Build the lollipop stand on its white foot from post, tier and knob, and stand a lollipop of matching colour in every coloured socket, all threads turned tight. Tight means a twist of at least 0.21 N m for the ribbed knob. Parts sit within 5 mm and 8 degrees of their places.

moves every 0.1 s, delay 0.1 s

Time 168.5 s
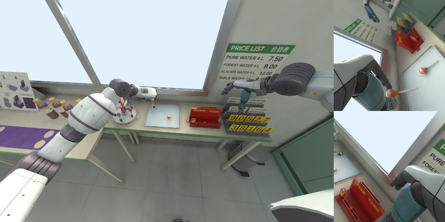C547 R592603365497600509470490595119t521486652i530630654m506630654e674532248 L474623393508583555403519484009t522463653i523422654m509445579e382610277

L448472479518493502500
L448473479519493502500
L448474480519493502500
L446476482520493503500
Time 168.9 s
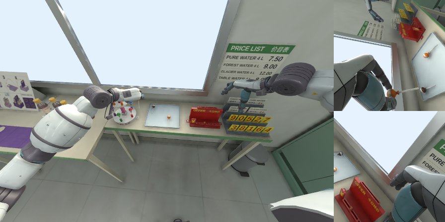C547 R592603365497600509470490595119t521486652i530630654m506630654e674532248 L453611384499566575404522480009t522463653i523422654m509445579e365608255

L444478485522493503500
L444485489524493503500
L445491494524494504500
L452499499522494504500
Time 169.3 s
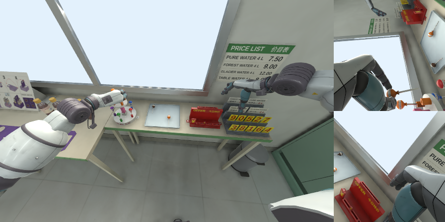C547 R592603365497600509470490595119t521486652i530630654m506630654e674532248 L430601379489539591406525478008t522463653i523422654m509445579e353604232

L462502504519495503500
L474506506514496502500
L482504506509497501500
L491504503505498501500
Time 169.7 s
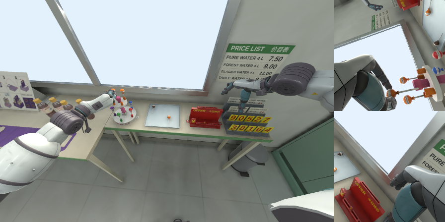C547 R592603365497600509470490595119t521486652i530630654m506630654e674532248 L416600380483516597406526479009t522463653i523422654m509445579e352605220

L496502501
hold
hold
L500502502
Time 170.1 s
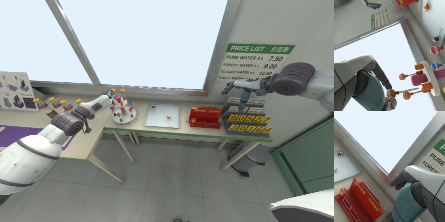C547 R592603365497600509470490595119t521486652i530630654m506630654e674532248 L414601380482513597406526479009t522463653i523422654m509445579e353607219

L501503503500500501500
L501504502
L500503501500500501500
L500503500
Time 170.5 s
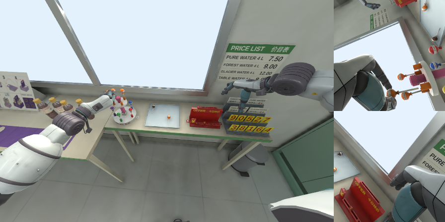C547 R592603365497600509470490595119t521486652i530630654m506630655e674532248 L414602381481513597406525478009t522463653i523422654m509445579e353607219

hold
hold
hold
L501502499
L501504498
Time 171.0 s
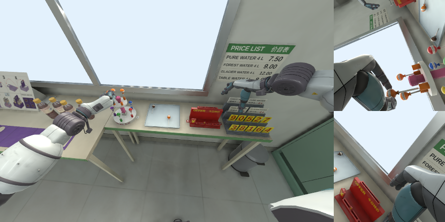C547 R592603365497600509470490595119t521486652i530630654m506630654e674532248 L414602381481513597406525478009t522463653i523422654m509445579e353607219

L501508498
L500510499
L500513500
L500512500t500492498i501508498
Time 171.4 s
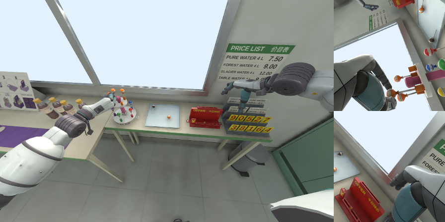C547 R592603365497600509470490595119t521486652i530630654m506630654e674532248 L414606381481513597406525479009t522463653i523422654m509445579e354608218

L500508500t500497499i500503499
Lt500501500i500499500
hold
Lt500501500i500499500
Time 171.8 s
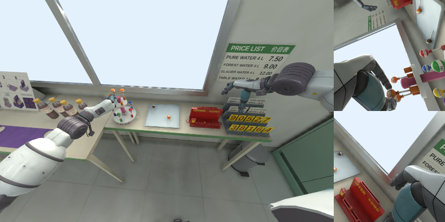C547 R592603365497600509470490595119t521486652i530630654m506630654e674532248 L414609381481513597406525478011t521464653i523421655m509445579e355609218

hold
Lt500503500i499497500
Lt500506500i499494500m500501504
Li499494500m500501508
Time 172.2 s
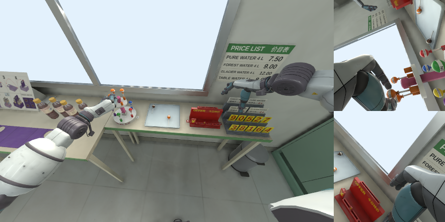C547 R592603365497600509470490595119t521486652i530630654m506630654e674532248 L414609381481513597406525478014t521466653i523418655m509445579e355609218

Lm500502509
Li500498500m500500508
Lt500501500m500499506
L500500499m500500503
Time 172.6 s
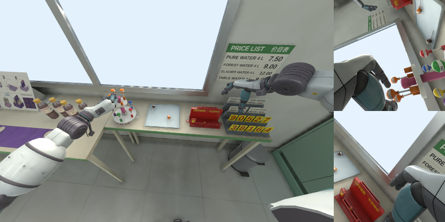C547 R592603365497600509470490595119t521486652i530630654m506630654e674532248 L414608381481513597406525478020t521470653i522413655m509447590e355609218

L502499493m500499502
L503498485
L507498479498501500500
L511500479496502501500
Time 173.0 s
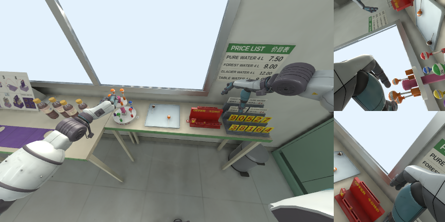C547 R592603365497600509470490595119t521486652i530630654m506630654e674532248 L415608376481513597406525478021t521471653i523413655m509446592e355609215

L522505488490504502500e493490504
L532511498484506503500e490483524
L540514505479508505500e494485539
L544518508477510505500e500491548
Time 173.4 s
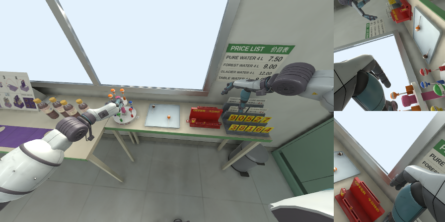C547 R592603365497600509470490595119t521486652i530630654m506630654e674532248 L426612373487529595404518481021t521471653i523413655m509445592e353606216

L548518509475511505500e506494557
L548518510474512505500e512495563
L549517512474512505500e520496569
L553521514472513506500e530499576
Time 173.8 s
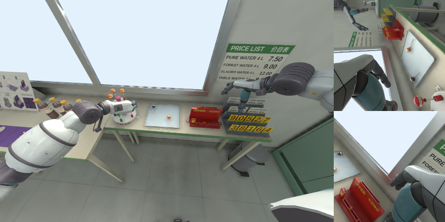C547 R592603365497600509470490595119t521486652i530630654m506630654e674532248 L446621376497559581400506492021t521471653i523413655m509445592e355604238

L557522516470513506500
L560522518469513506500
L560523518469513507500
L560524517470514507500
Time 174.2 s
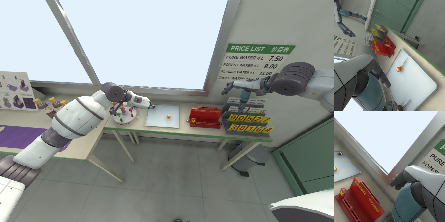C547 R592603365497600509470491595119t521486652i530630654m506630654e674532248 L470631381503586550401497511021t521471653i523413655m509445592e371604270

L559524516471514507500
L556523516472512506500
L551520516475510506500
L543518514479509506500
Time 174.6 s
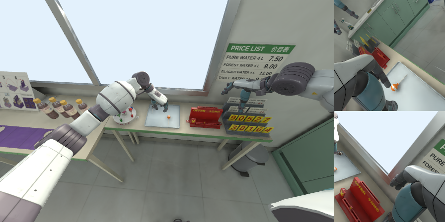C547 R592603365497600509470491595119t521486652i530630654m506630654e674532248 L493642387501599511405497531021t521471653i523413655m509445592e401599300

L535516511483508505500
L524512507488505503500
L515508504493503502500
L506504502497501501500
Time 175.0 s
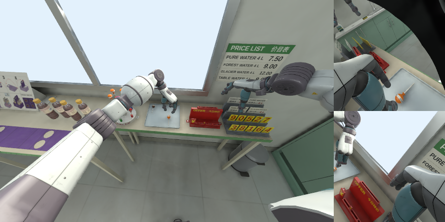C547 R592603365497600509470491595119t521486652i530630654m506630654e673532248 L506648390495599489409500541021t521471653i523413655m509445593e429593315

hold
L499501500
hold
hold
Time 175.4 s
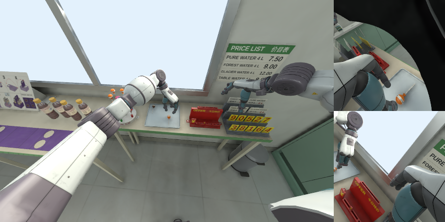C547 R592603365497600509470490595119t521486652i530630654m506630654e674532248 L507648390495599487409501542021t521471653i523413655m509445593e434592316

hold
L498509498500500501500
L497519496
L497525494
L497523495t500499500i500501500e497508495
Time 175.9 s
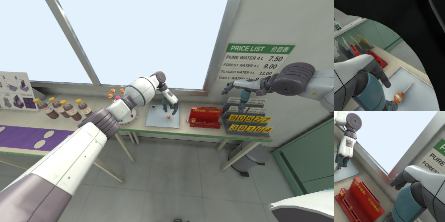C547 R592603365497600509470490595119t521486652i530630654m506630655e674532248 L507652389494599487409500542021t521471653i523413655m509445593e434593315

L497520496e497505496
L498514497t501495499i501505499m500500499
L499507498t500498500i500502500m500500501
Lt500498500i500502500m499500500
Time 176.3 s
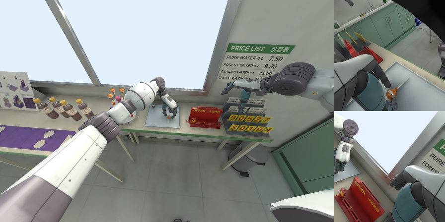C547 R592603365497600509470490595119t521486652i530630654m506630654e674532248 L506660387494599487409500542019t521469653i523415654m509445592e433596314

Lt500502501i500499501m500500501
Lt500498500i500503500
Lt500496500i500505500
Li500505500
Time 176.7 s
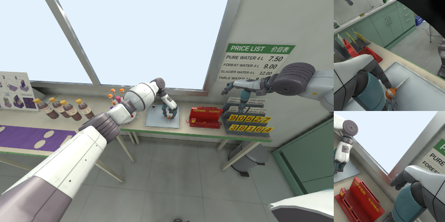C547 R592603365497600509470490595119t521486652i530630654m506630654e674532248 L506661387494599487409500542016t521468653i523417655m509446593e433596314

Lt500496500i501505500
Lt500500501i500501500
Lt500497499i500504499m500500499
Lt501493498i501508498m500501496
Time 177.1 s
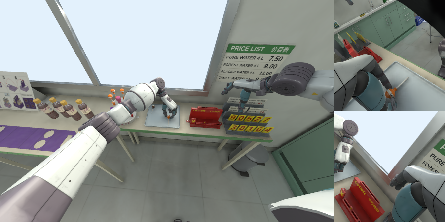C547 R592603365497600509470490595119t521486652i530630654m506630654e674532248 L506661387494599487409500542012t521465654i523420655m509445593e433596314

Lt501489497i502511497
Lm500500496
Lt501489497i502511497m500500496
Lm500500496
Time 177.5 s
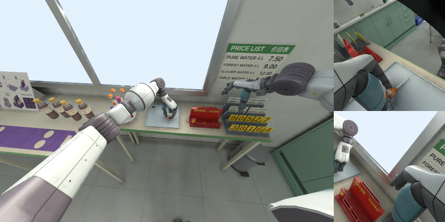C547 R592603365497600509470490595119t521486652i530630654m506630654e674532248 L506661387494599487409500542009t522464653i524422655m509446588e433596314

Lm500500496
Lm500500496
L500496500
L500488500m500500496
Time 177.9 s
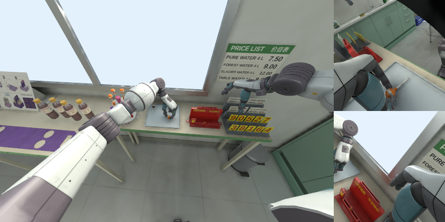C547 R592603365497600509470490595119t521486652i530630654m506630654e674532248 L506661387494599487409500542009t522463653i524422655m509446583e433596314

L498480500501499500500
L494476499504498501500
L484474497509496503500i501511497m500498498
L471471495515494504500
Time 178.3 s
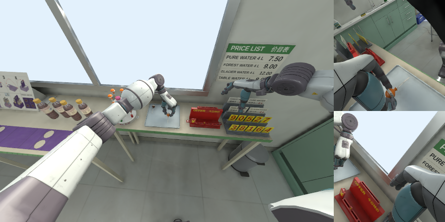C547 R592603365497600509470490595119t521486652i530630654m506630654e674532248 L504652387493599491408497540009t522463653i524422655m509446580e428595313

L460467493520491506500
L452463491524489507500
L449460491526488507500e427488468
L449460490527488507500
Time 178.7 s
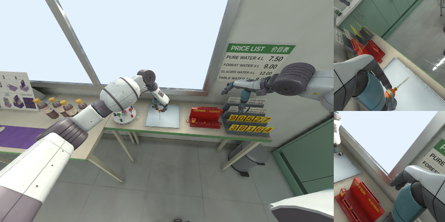C547 R592603365497600509470490595119t521486652i530630654m506630654e674532248 L486638385482596520405478523010t522463653i523422655m509444578e403594304

L450460491528488508500
L449462491527488509500
L449462493527488509500
L449462493528488508500
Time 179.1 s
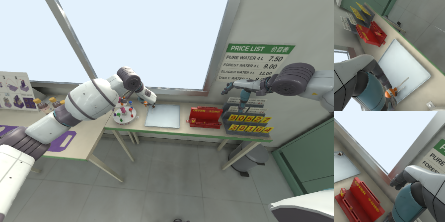C547 R592603365497600509470490595119t521486652i530630654m506630654e674532248 L464621383465579551407463494010t522463653i523422655m509444578e377589290

L448464494528488509500
L447467495528488509500
L452476496525489509500
L459485498521491508500
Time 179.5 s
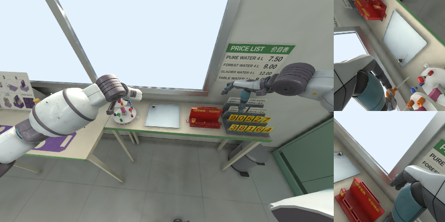C547 R592603365497600509470490595119t521486652i530630654m506630654e674532248 L442605381447550569415462463010t522463653i523422655m509444578e361586273

L469493500516493507500
L478498501511495505500
L487500502507497503500
hold
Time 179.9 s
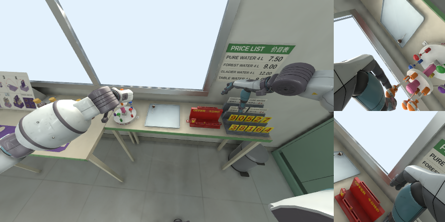C547 R592603365497600509470490595119t521486652i530630654m506630654e674532248 L430602381438531572422464448010t522463653i523422655m509444578e355587263

hold
hold
hold
L500502501500500501500
L500504502
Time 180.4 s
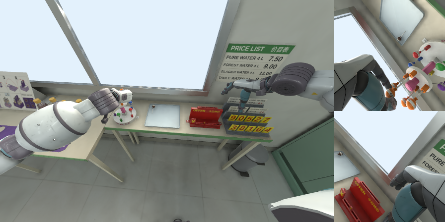C547 R592603365497600509470490595119t521486652i530630654m506630654e674532248 L429602381437529572423465447010t522463653i523422655m509444578e355588261

L500505502
L500504501
hold
hold
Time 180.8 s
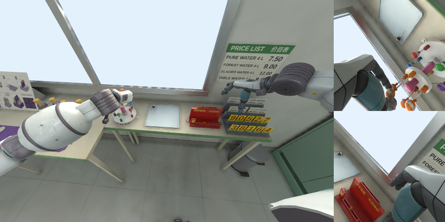C547 R592603365497600509470490595119t521486652i530630654m506630654e674532248 L429603382437529572423464447010t522463653i523422655m509444578e355589262

hold
L499502500
L499505499
L499509499
L500511500
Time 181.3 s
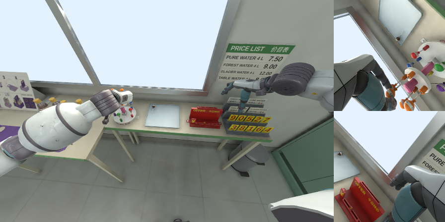C547 R592603365497600509470490595119t521486652i530630654m506630654e674532248 L429604382437529572423464447010t522463653i523422655m509444578e355589261

L500512500
L500511500t501492499i501509498
L500508500t500497499i500503499
L500503500t500501500i500499500
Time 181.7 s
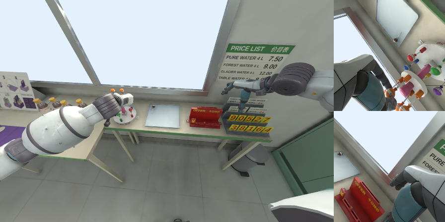C547 R592603365497600509470490595119t521486652i530630654m506630654e674532248 L429609382437529572423464447010t522464653i523422655m509444578e356591260

hold
Li500499500
Lt501501500i500499500
Lt501503500i500497500
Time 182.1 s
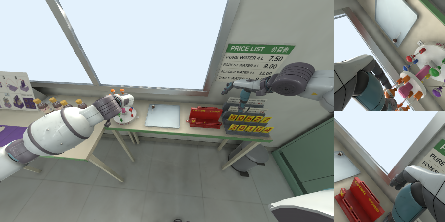C547 R592603365497600509470490595119t521486652i530630654m506630654e674532248 L429610382437529572423464447013t521465653i523420655m509444578e356591260

Lt500507500i499493500m500501504
Lt500505500m500502509
Lm500502509
L501499499m499500508
